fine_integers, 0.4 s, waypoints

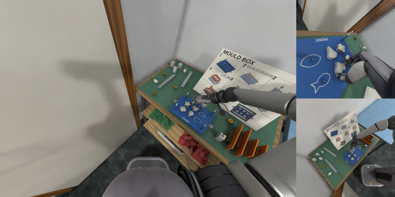R 441 -303 810, 0 0 -100, 48 88 0, 18, tips 14 18 104, 13 59 105, 5 37 53, -8 37 47. Base. Head 0 54. Camera 123 -2 1350, 58 0 -81, 0 -100 0
44134,-30337,81043,-7801,-30392,-42,1771,1397,1801,10416,1327,5924,10514,524,3741,5305,-828,3659,4694,0,0,0,-10,9493

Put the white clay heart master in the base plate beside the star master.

44199,-30333,80866,-7805,-30403,-38,1869,1386,1620,10415,1299,6088,10515,523,3692,5367,-827,3668,4697,17,7,0,-7,9493
